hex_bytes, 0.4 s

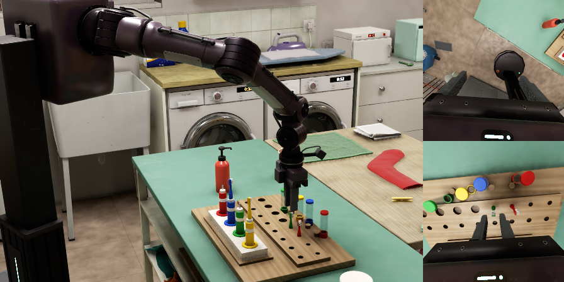R 204 701 1485, 0 100 0, 32 0 -95, 24. L -383 274 1967, 0 100 0, 69 0 -72, 110. Base. Camera 809, -1 32 95, 100 3 0

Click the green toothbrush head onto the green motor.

8047F6A09800800800C74805800801800800800000800800800
